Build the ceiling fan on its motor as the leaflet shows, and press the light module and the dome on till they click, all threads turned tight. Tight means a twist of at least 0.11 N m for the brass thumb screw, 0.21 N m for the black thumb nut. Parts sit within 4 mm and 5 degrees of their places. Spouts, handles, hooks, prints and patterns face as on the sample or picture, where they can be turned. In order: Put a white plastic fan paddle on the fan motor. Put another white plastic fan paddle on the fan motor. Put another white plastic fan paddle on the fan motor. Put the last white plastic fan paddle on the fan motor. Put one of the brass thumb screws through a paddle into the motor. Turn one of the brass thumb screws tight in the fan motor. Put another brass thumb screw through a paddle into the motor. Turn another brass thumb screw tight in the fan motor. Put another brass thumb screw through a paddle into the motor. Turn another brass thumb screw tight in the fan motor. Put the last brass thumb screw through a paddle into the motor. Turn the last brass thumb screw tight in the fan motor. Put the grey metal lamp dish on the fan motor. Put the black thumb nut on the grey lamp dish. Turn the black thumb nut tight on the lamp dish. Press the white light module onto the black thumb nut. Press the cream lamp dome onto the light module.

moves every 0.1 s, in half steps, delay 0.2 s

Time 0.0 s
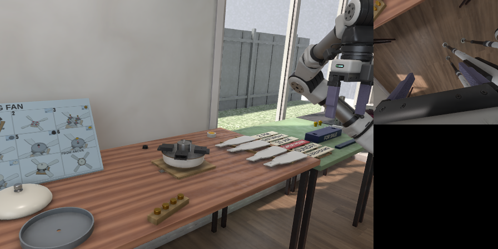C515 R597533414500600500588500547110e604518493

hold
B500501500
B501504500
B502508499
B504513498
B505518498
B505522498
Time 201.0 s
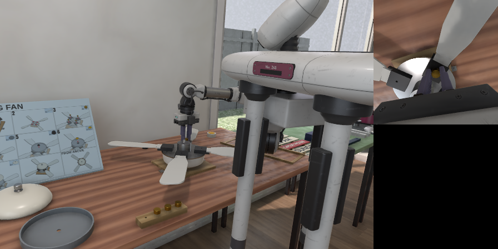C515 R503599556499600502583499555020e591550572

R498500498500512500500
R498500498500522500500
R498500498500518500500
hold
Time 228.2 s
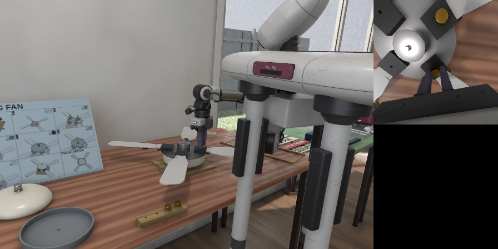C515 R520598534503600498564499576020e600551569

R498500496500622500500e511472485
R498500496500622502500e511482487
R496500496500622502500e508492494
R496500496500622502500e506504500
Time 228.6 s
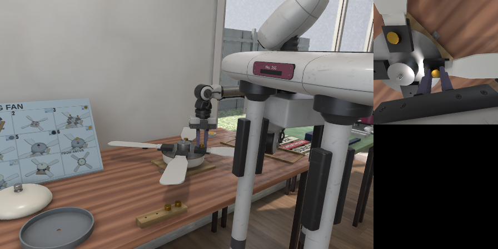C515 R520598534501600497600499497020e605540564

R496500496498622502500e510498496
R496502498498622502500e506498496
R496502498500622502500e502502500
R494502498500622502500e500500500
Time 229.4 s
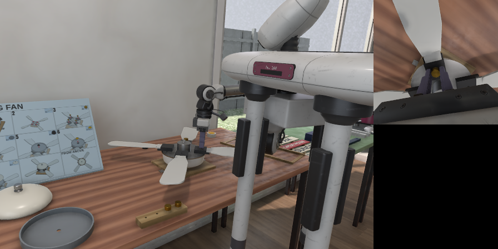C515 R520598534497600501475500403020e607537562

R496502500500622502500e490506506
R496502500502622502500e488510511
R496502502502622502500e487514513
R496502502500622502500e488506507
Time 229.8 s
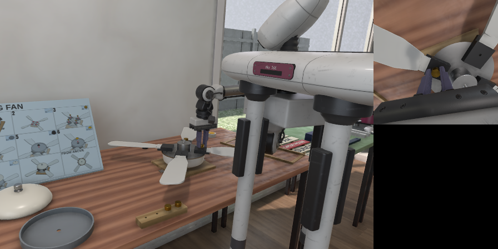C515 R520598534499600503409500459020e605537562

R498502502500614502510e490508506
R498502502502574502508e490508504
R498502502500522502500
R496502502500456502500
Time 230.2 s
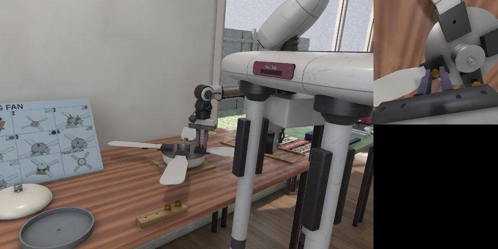C515 R520598534501600503408500540020e603539564

R498500500500404500500
R500500500502380500500e487566523
R500500500500378500500
R498500500500378500500e495550514
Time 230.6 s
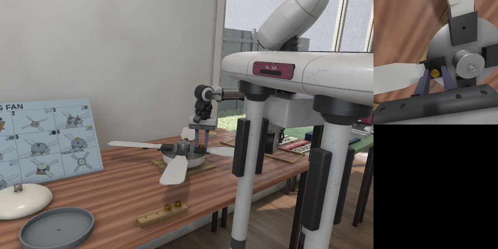C515 R519598534500600503400500501028e603545566

R498500500500378500500e498528506
R500500498500378500500e504516502
R500500498500378500500e502510500
R500500498500378500500e504500498
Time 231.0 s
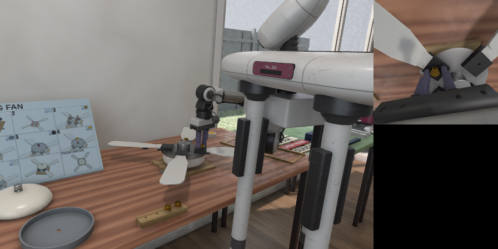C515 R519598534497600502437499423028e601555569

R500500500500378500500e500506500
R500500500500378500500e500502500
R500500500500376500500e500492498
R502500500502376500500e496498500
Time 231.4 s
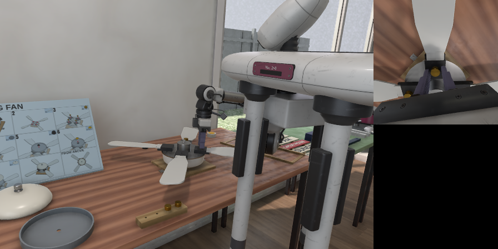C515 R519598534497600499521499402028e602557569

R502500498500378500500e496496500
R500500498500378500500e496492500
R500500500500378500500e494492500
R502500500500378500500e498486498
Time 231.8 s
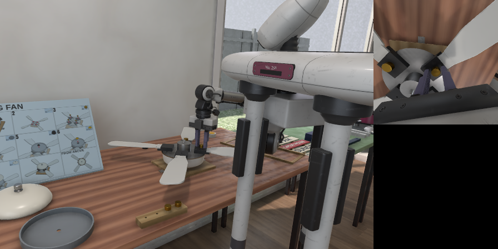C515 R519598533499600497590500456028e602556570

R502500502500378498500e496480498
R502498502500378498500e492494502
R500500500500376500500e492494500
R500500500500376500500e498490500
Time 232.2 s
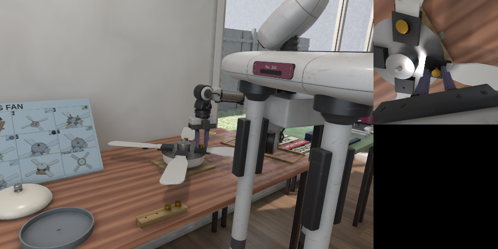C515 R520598534502600498591499542028e601553569

R500498500500386500500e496486498
R500500500500428500500
hold
R500500502500496500500
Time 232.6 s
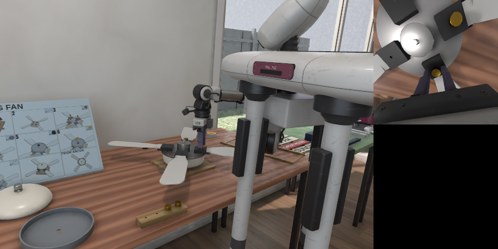C515 R520598534503600500529499596028e600552569

hold
hold
R500500500500502500483
R500500498500510500500
R500500498500552500500
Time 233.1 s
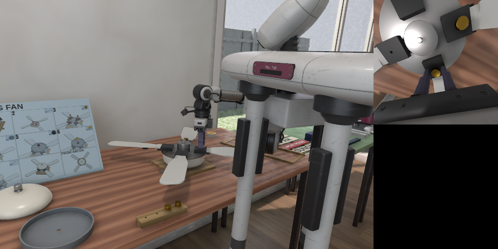C515 R520598534503600500524499597028e599552570

R500500500500596500500
R500500500500618500500e521440473
R498500496500622500500
R498500496500622502500e515472483
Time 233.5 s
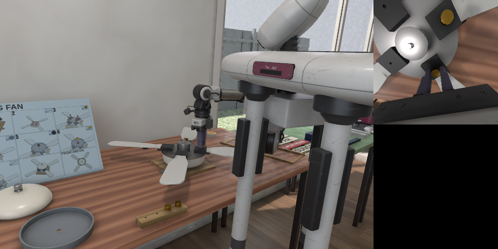C515 R520598534503600499557499582021e601548568

R498500496500622502500e512490491
R498500496498622502500e510496494
R496500496498622502500e510498496
R496500496500622502500e508492494
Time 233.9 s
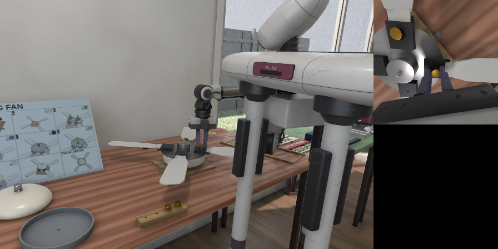C515 R520598534501600498600499506020e605540564

R496500496500622502500e506498496
R496500498500622502500e506500498
R494500498500622504500e504494496
R494500498500622504500e502494496
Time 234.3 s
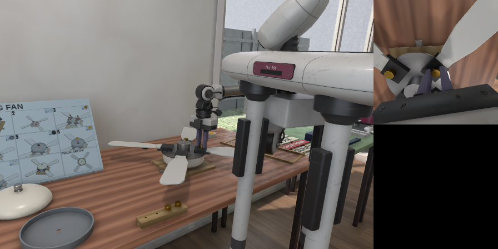C515 R520598534499600498567499426020e606538562

R494500498500622504500e498506502
R494500500500622502500e496502502
R494500500500622502500e494500502
R494500500502622502500e492502506
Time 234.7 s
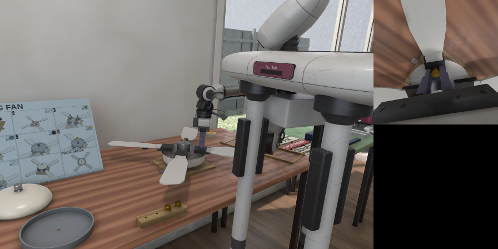C515 R520598534497600500484500401020e607537562

R496500500502622502500e488510511
R496500500502622502500e490504506
R496500502502622502500e490504506
R496500502502622502500e488512511
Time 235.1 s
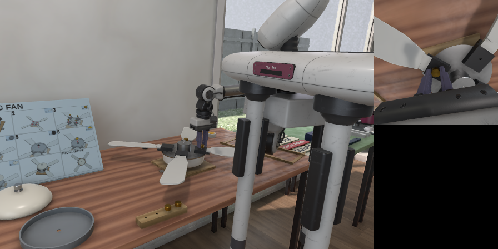C515 R520598534499600502413500451020e605538563

R498500500502614502510e492494502
R498500500500574502508
R498500500500522500500
R498500502500456500500
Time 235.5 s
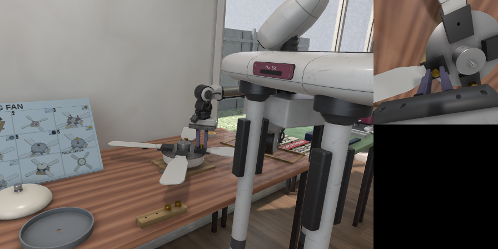C515 R520598534501600503406500535020e603538563

R496500502500404502500
R498502500500382502500e497572526
R500500500500378500500
R500500500502378498500
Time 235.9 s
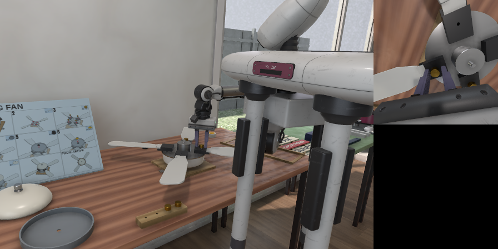C515 R519598534500600503401500514028e603542565

R500500500502378500500
R500502498500378500500e496532506
R500500498500378500500e500518502
R500500498500378500500e504508500
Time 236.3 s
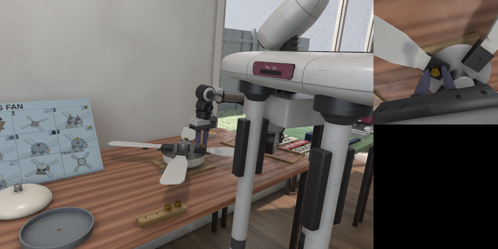C515 R519598534497600503427500432028e601555569

R500500500500376500500e502502498
R500500500500378498500e500498500
R500500498500378498500e500492500
R500500498500378500500e502482496
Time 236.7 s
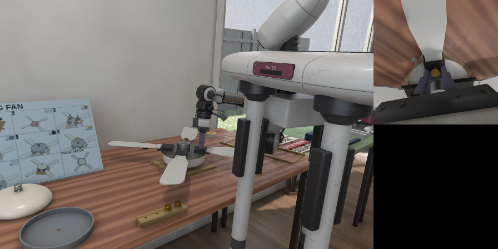C515 R519598534496600500508500400028e602558570

R500500500500378500500e500498502
R502500500500376500500e496496500
R502500500500376500500e496490498
R502500500500378500500e492490498
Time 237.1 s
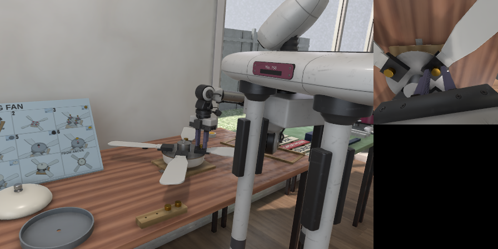C515 R519598533498600498583500444028e602556569

R500500500500378498500e492490502
R500500502500378498500e494490502
R500500502500378500500e494492500
R500500500500378500500e498490500
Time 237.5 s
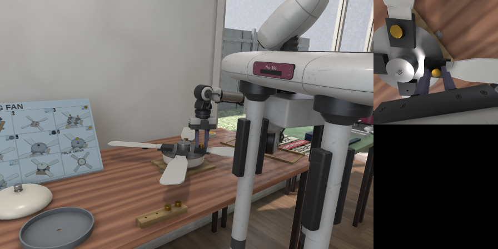C515 R519598533501600497595499530028e600554570

R500500500500386500500e492502502
R500500500500426500500
hold
hold
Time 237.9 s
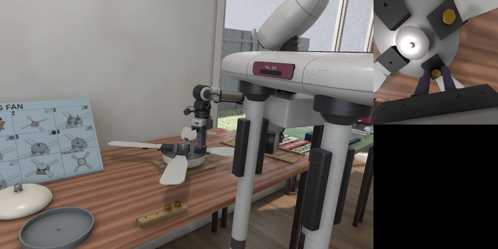C515 R520598534503600500538499593028e599553570

hold
R500500500500502500484
R500500500500510500500
R500500500500552500500
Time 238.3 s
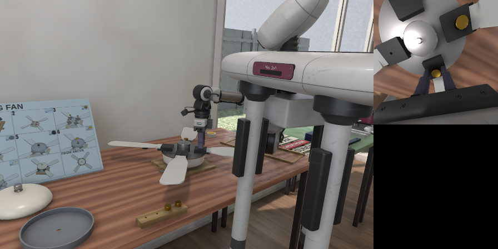C515 R520598534503600500526499596028e599555570

R500500500500596500500
R500500500500616500500
R500500496498620502500e523440471
R498500496500622502500
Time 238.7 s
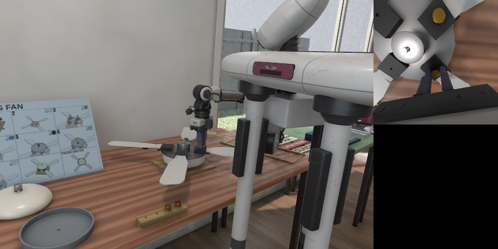C515 R520598534503600499567499574021e600550569

R498500496500622500500e515470485
R498500496498622502500e510496494
R496500496498622502500e510496494
R496500496500622502500e506498496
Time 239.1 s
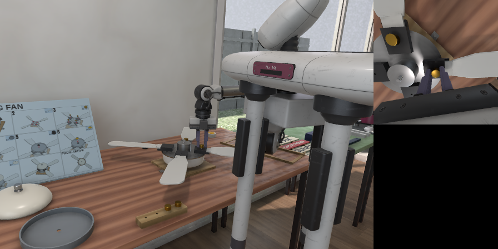C515 R520598534501600498600499494020e605539564

R496500496500622502500e508490492
R496500496498622502500e506494496
R494500498500622502500e502502502
R494500498500622504500e500502500
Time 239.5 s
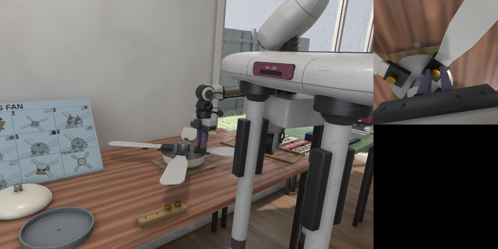C515 R520598534499600498557500418020e606538562

R494500498500622504500e500502500
R494500500500622504500e494502500
R494500500500622502500e492510508
R494500500502622502500e492502506
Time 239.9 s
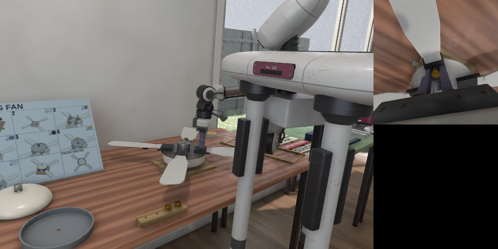C515 R520598534498600501472500404020e607537562

R494500500502622502500e490502506
R496500502502624502500e488510509
R496500502502624502500e488512511
R496500502502622502500e490500504
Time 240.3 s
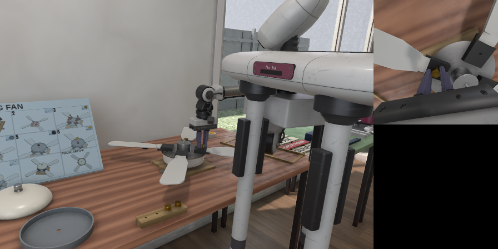C515 R520599534499600503407500462020e605538562

R498500502502614502510e492506506
R498500502502574502508
R498500502500520500500
R498500502500456500500e497528512
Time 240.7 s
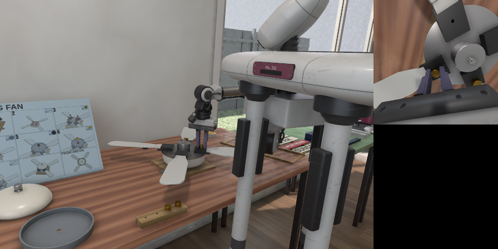C515 R520599534501600503410500544020e603539564

R498500502500406502500
R498500500500382502500
R498500500502378500500e489566523
R500500498502376500500
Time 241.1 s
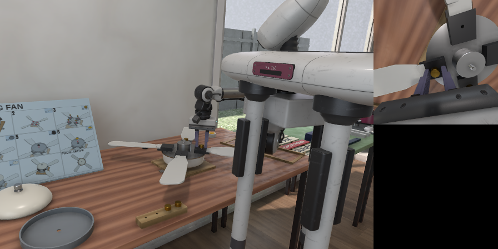C515 R519598534499600503400499505028e603545566

R500500500500376500500e500530506
R500500500500378498500e502516504
R500500498500378500500e504508500
R498502498500378500500e504504500
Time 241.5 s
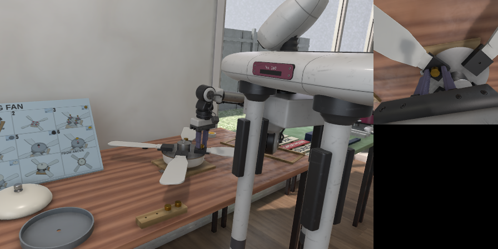C515 R519598534497600502434499425028e601556570

R500500500500378500500e502504500
R500498498500378500500e502500500
R500500500500378500500e498496498
R500500500500378500500e500496500
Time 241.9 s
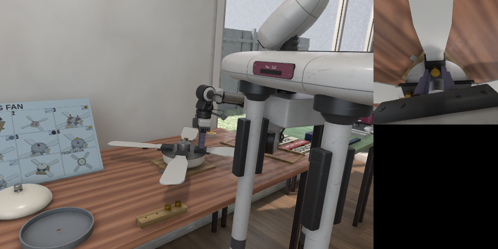C515 R519598534497600499517500402028e602557570

R502500500500376500500e498492498
R502500500500376500500e496496500
R502500500500378500500e496494500
R500500500500378500500e496482498
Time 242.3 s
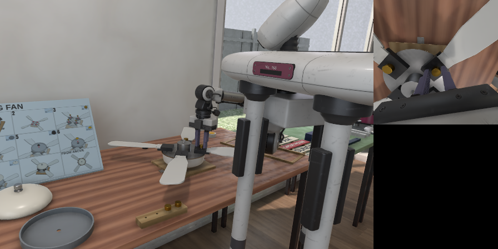C515 R519598534499600497588500452028e602556570

R500500500500378500500e494484498
R502500500500378500500e492488498
R502500500500378500500e492494500
R500498500500378500500e492496502
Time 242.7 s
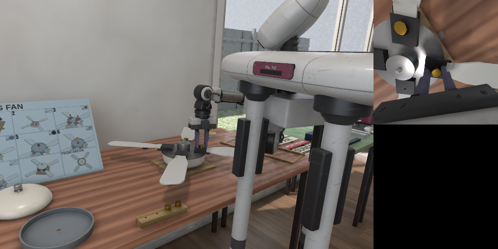C515 R519599533501600497592500539028e601554569

R500500502500386500500e498488498
R500500502500426500500
Re500488496
hold
